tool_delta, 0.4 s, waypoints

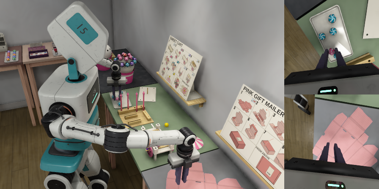R 185 946 811, 0 100 0, 93 0 36, 20. L -171 1008 1605, 0 100 0, 100 0 3, 29. Base. Camera 1054, 0 52 85, 100 -1 0

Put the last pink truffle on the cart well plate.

R500500500 L500500478500500500499 B500500500
